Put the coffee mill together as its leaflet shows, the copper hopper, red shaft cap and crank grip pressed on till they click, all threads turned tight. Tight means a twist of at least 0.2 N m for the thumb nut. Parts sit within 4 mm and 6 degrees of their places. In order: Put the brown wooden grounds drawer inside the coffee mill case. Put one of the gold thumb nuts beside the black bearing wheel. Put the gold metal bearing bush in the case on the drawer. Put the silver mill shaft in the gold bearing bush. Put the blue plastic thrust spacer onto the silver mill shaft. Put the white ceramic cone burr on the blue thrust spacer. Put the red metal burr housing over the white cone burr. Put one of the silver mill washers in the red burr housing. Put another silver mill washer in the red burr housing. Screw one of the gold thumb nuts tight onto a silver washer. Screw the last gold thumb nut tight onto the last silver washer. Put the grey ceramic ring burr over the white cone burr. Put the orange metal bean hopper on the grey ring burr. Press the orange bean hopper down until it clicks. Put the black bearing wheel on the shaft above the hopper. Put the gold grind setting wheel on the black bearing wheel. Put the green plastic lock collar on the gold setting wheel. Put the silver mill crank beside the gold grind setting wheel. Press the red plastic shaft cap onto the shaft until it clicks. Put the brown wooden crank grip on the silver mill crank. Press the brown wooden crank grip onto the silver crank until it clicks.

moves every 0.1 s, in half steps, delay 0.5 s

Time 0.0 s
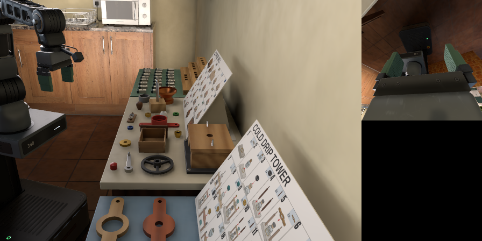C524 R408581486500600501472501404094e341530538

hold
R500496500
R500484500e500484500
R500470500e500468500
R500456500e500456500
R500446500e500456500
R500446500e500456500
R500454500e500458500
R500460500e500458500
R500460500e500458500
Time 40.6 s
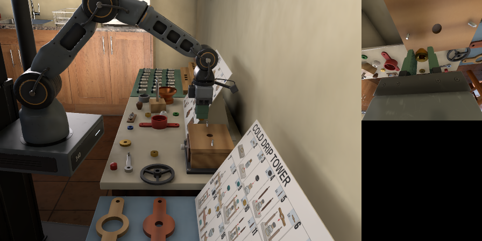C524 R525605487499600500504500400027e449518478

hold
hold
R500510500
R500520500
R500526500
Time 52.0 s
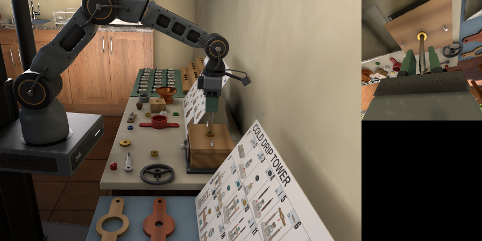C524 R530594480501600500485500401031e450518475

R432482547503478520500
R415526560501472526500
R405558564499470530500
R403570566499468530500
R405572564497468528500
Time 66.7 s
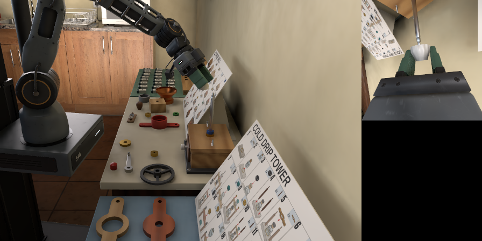C524 R526574483562571468545500589036e421502479

R535512482
R537518480
R523522487
R510526494
R504532498
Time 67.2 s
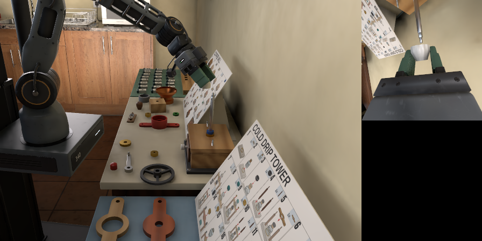C524 R527573481562571467547500588036e421502478

R500532500
R498536502
R498544502
R498552500
R498562500500500498500
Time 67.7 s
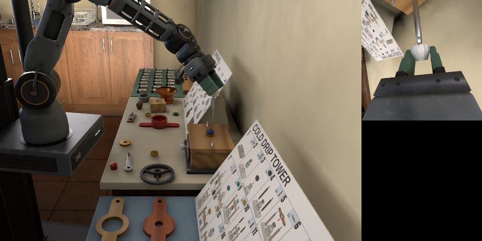C524 R533579478562571466547501588036e428505479

R498568500
R498572500
R500572500
R500558500
R500540500
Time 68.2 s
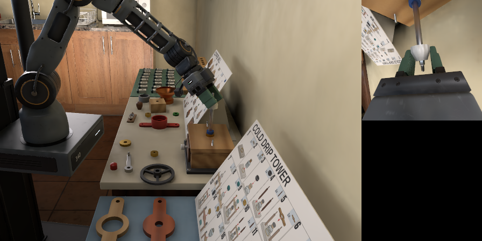C524 R533590478562571466547501588036e433507480

R498520500
hold
hold
hold
hold
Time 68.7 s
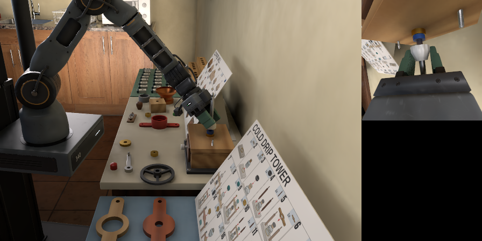C524 R533607478562570466547501588036e442512482

R500498500500500500516
hold
hold
R500500500
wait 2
R492492504
R478476511
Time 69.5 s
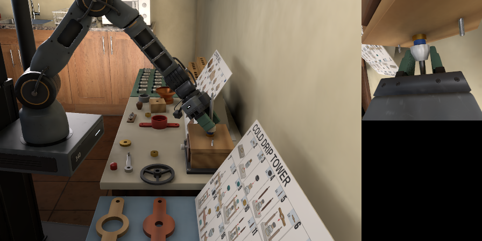C524 R533609478562570466547501588036e443513482

R465456520
R455438524
R446452544500490500534
R439492575500472500500
R434530599500460502500
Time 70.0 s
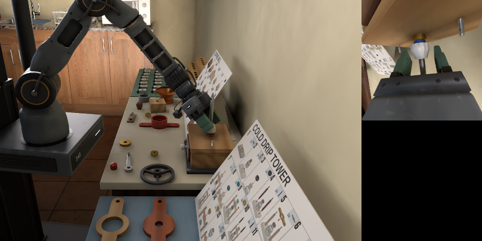C524 R532608478562570466547501588052e443513482

R433546607500454502500
R431552607502452500500
R431556607502452500500
R429556607500452502500
R429556609500452502500
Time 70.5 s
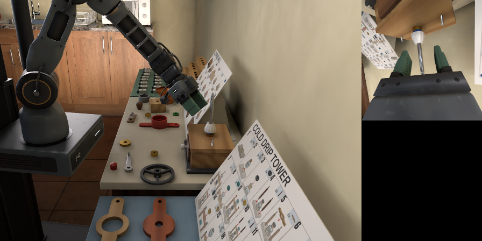C524 R520599488566570471539501592056e429505483

R431554605502452502500
R434550599502456502500
R444542581502464502500
R459530560502472500500
R478518535502482500500
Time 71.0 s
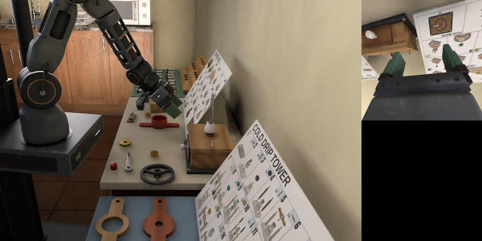C524 R502612515571570500499501600086e426506490

R491508514
R498502504
hold
hold
hold
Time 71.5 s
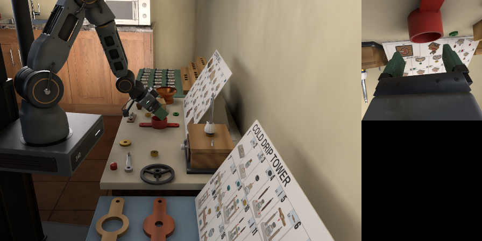C524 R486623537567571524466500594086e428510501

R500520500
R500538500
R500544500
R500534500500500500460
R500520500500500500460
R500508500500500500460
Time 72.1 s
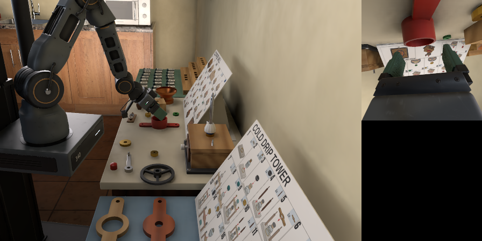C524 R485624539566571527462500593086e428511502

R500502500500500500460
R500500500500500500460
R500500500500500500460
R500500500500500500490
R500500500500500500490
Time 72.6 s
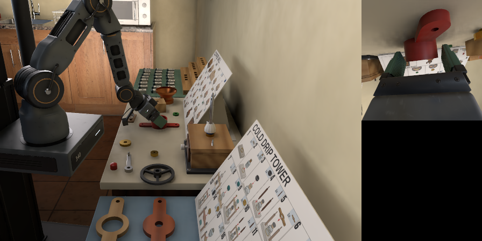C524 R485633539566571527462500593077e434516507

R500500500500500500490
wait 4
R502478494500502500500
R501454486500508500500
R503420470500518500500
R500400452500528500500
R501386440500534498500
R501386434500538498500
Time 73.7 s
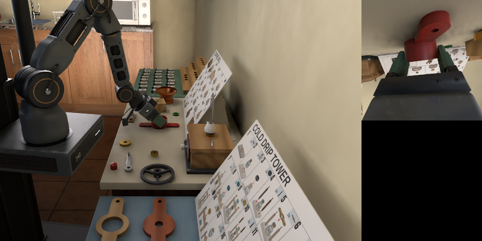C524 R485633539565571526463500593066e434517508

R505386432500540498500
R509388428500542498500
R515388423500546498500
R523390421500550500500
R534396418500554500500
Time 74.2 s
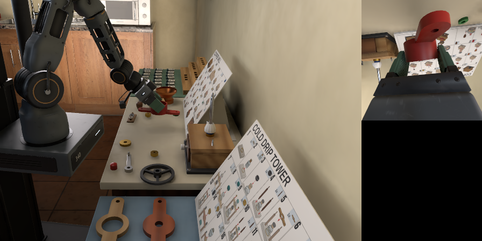C524 R486610529569571512483500599066e420504493

R548404418500558498500
R564416417500562498500
R578430418498564500500
R595450424498564500500
R603470429498562498500
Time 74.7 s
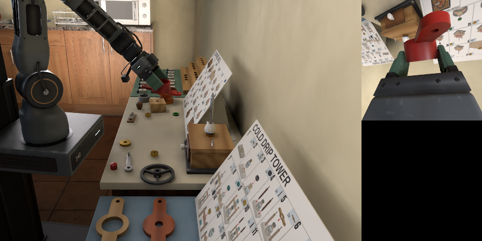C524 R489583509568571484523500597066e401498475

R609486435500560498500
R607500441500556498500
R586528456498544498500
R559554471498528498500
R527568487498514498500
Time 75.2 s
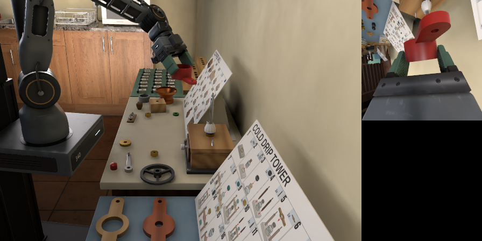C524 R509566490549571450570501571066e410499479

R510574496
R500576500
R500576500
R500578500
R500574500
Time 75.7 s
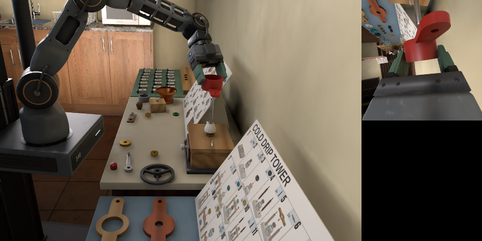C524 R530573478528571435592500540066e438511485

R498562500
R498544500
R500524500
hold
hold
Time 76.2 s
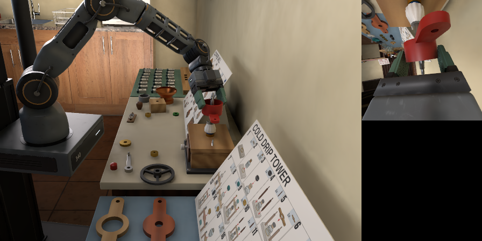C524 R531593478527571435592500539066e446517488

R498496502
hold
hold
hold
hold
hold
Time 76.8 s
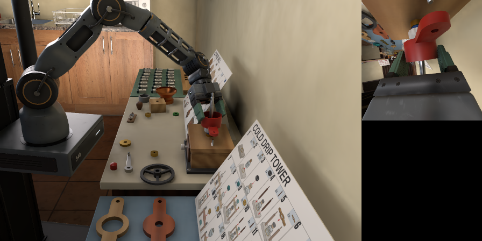C524 R531602478527571435592500539066e450520489

R498504500
R498512500500502500500
R498516500
R498514500
R498514500
R500516502
R500520502
R500522502
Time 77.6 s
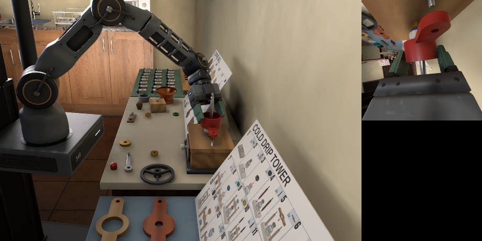C524 R531603478527571435592500538066e450521489

R498518502
R498510502
R498502502
hold
R500498502
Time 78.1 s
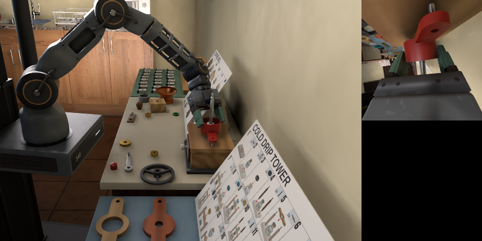C524 R531608478527571434593500538066e452523490

hold
R500500502500500500514
hold
hold
hold
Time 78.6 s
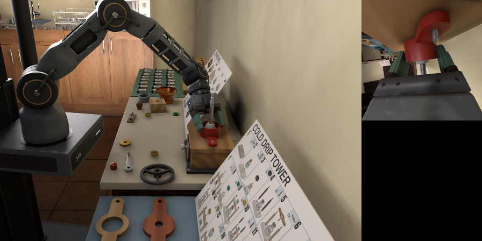C524 R531611478526571434593500538066e453524490

hold
hold
R498498502
R493484514
R487468529
R482448543
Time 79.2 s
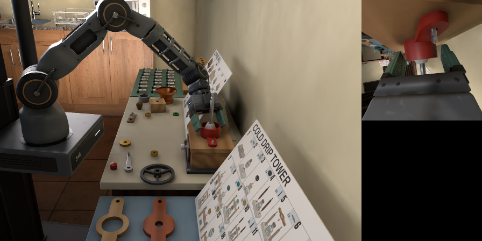C524 R531611479527570434593500538080e453524490

R474442553502500500460
R449464564512506503460
R423498571520510507460
R407524578527514511500
R402536582531514511460
R400540585531514511466
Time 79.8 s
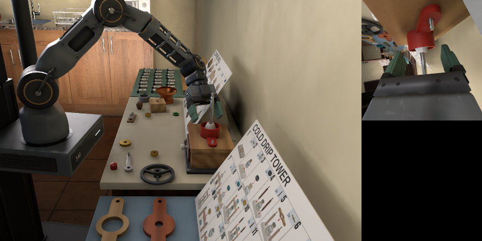C524 R528603485527570434593500538080e450521492

R398542585530514509500
R400542585530514509500
R400542585532514509500
R400542585532514507500
R400542585532516507500
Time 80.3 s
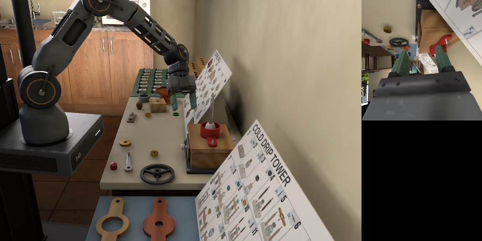C524 R506605505516584448596500529054e440515496

R400540587532516507500
R402540586532514505500
R407538580530512503500
R415532572528512503500
R436524555522510503500
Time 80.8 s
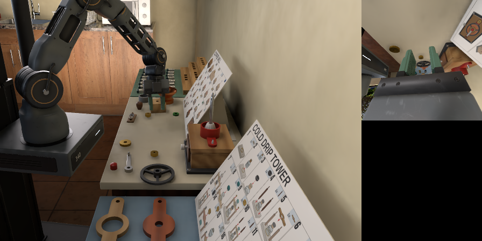C524 R480616526506595470599499517033e431511500

R458516536516506501500
R479510519
hold
hold
hold
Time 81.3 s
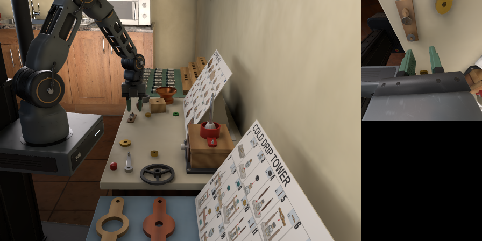C524 R456625546501600495600500505033e424510505

hold
hold
hold
R502500498
hold
hold
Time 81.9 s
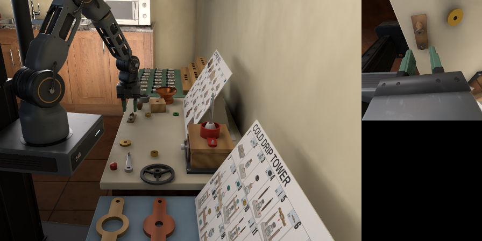C524 R453627550500600500600500504033e422510506

hold
R500520500
R500538500
R500544500
R502534500500500500467
R500520500
R500510500
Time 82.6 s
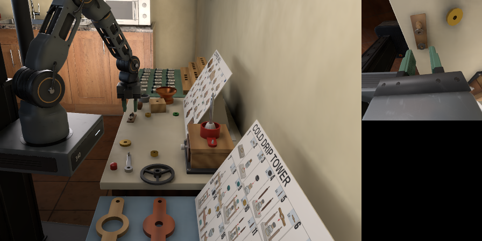C524 R453627549500600500600500504033e422510506

hold
hold
hold
hold
hold
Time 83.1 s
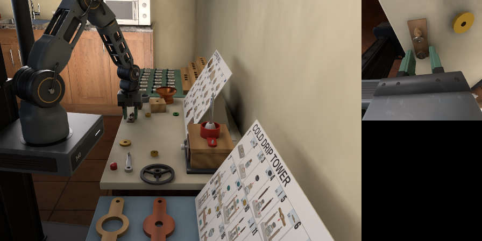C524 R453635550500600499600500504033e426515511

hold
R502480494
R505458484
R518438459500496500500
R529432433500490500500
R538430412500488500500
R544432404498488500500
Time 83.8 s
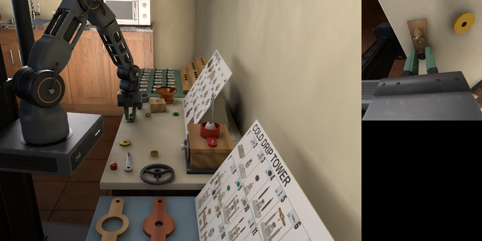C524 R453636549500600500600500504019e426515511

R558436403498488500500
R570442407498486500500
R582450414498486500500
R593458424498486498500
R603468431498486498500
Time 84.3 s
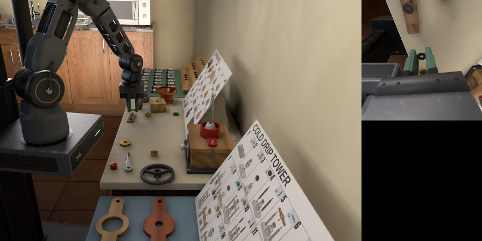C524 R458621537500600501600500509019e421506497

R611476439498488498500
R618484447498488500500
R622490455498488498500
R624496460498488498500
R625502466500490498500
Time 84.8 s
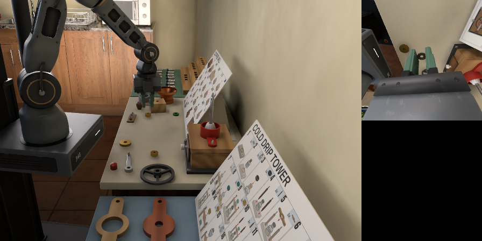C524 R477607515500600500598500521019e420502484

R617512469500490498500
R603522473500492498500
R571530483500494498500
R542532490
R518522495
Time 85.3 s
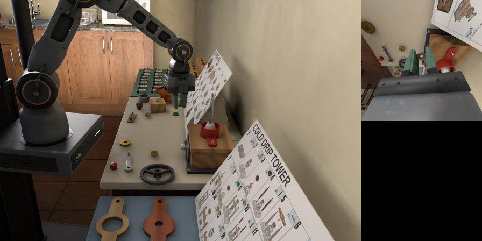C524 R507602502501600500595499532019e436509483

hold
hold
hold
R498510502498500502500
R498518504498500504500
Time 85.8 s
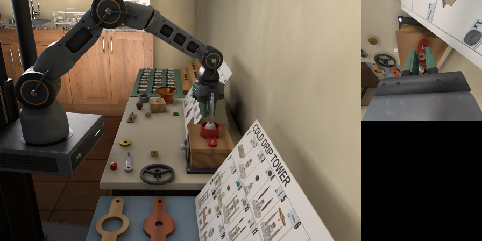C524 R529608497501600500593499537019e453522482

R500524504
R500522502
R500522500
R500522500
R500516500
hold
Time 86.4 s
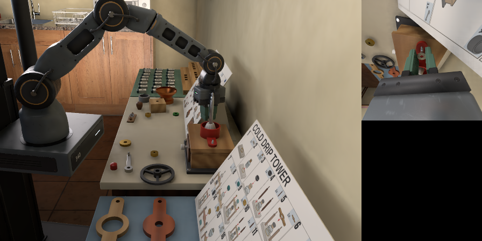C524 R530610497500600499593500537019e454523483

hold
R500502498500500500511
hold
hold
R500502500
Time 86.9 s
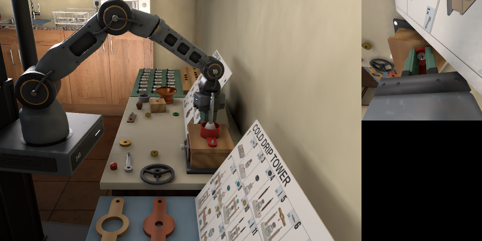C524 R530616497500600499593500537019e456526483

hold
hold
R498488500
R498466500
R496432502
R492402508502504502500
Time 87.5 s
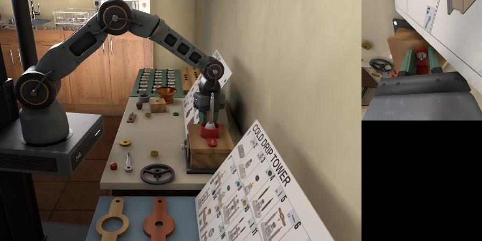C524 R530616497500600499593500537030e456526483

R471396525504512504500
R442414551508522508500
R417454572515530511500
R406500582517534513500
R402536584519536513500
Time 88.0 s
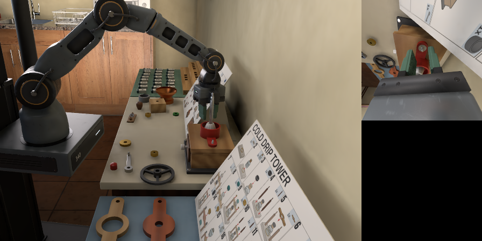C524 R529606497500600499593500537030e454523483

R402552586521536513500
R404556584521536511500
R404556584520534509500
R404556586520534507500
R404556586522534505500
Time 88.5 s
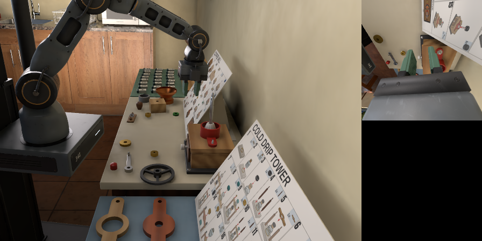C524 R511594512493599510599505515030e441512484

R406558584522534505500
R408556584522534503500
R411552580522532501500
R419548572520528499500
R431542559516524499500
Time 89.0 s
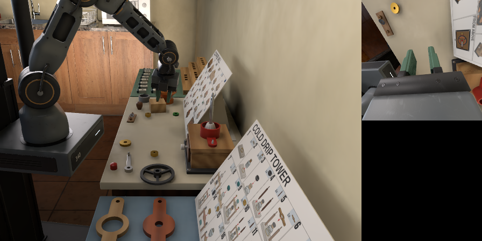C524 R486608534492595530598513486030e432508488

R444536549512520499500
R456528536510516500500
R469518523506512500500
R483510513504508500500
R492506506
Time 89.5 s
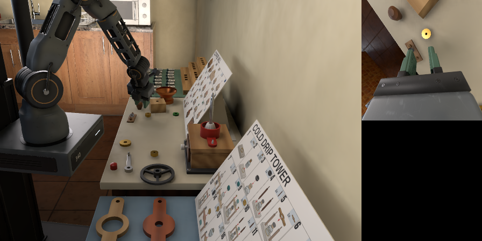C524 R464621554501588548591519463030e427508496

hold
hold
hold
R500508498500502500500
R500518498502504500500
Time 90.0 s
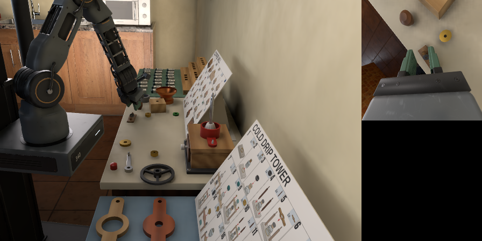C524 R455626561507585553586521453030e425510503

R500526496502506502500
R500530496502508502500
R500528496502506502500
R500524498500502502470
R502512500
R500506500
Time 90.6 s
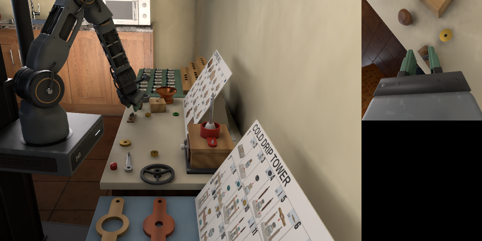C524 R455628561508584553585522452030e426511505

hold
hold
hold
hold
R500502502
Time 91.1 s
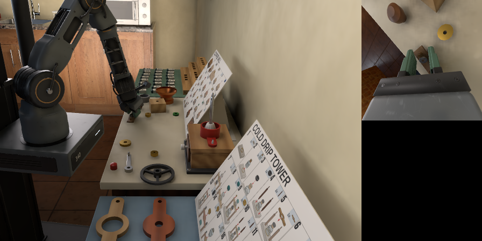C524 R455634561508584553583524450030e429514508

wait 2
R506484496500502500500
R511464487498504500500
R527450469496506502500
R542446450492508502500
R551448440490512502500
R555448433488514503500
